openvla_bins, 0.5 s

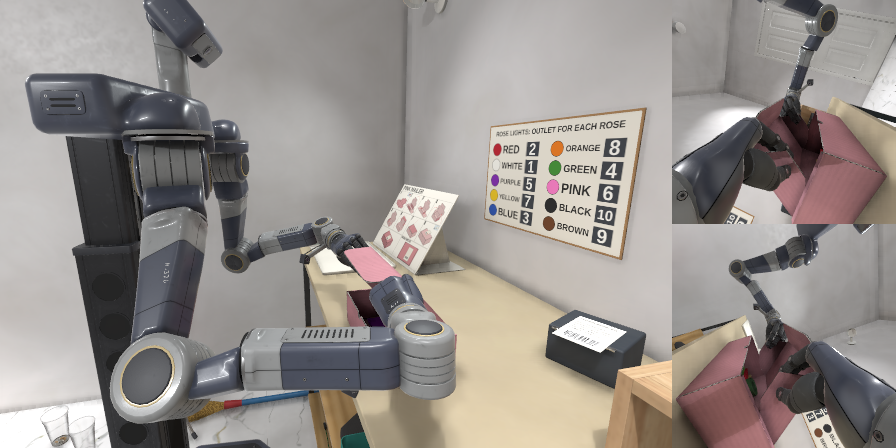R 115 164 616, 38 41 83, -46 -70 55, 1, tips 11 38 124, 22 56 125, 8 52 126, -11 43 56, -22 42 51. L 72 123 823, 64 66 -39, 15 39 91, 2, tips 9 -37 124, 21 -55 126, 6 -53 124, -10 -43 56, -22 -42 51. Base. Camera 414, -2 -98 -21

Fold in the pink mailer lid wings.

132 135 132 128 129 123 0 129 128 128 128 127 128 128 128 128 128 128 128 128 128 128 132 132 138 129 129 126 1 128 128 128 128 128 128 128 129 128 128 128 128 128 128 128 128 128 128
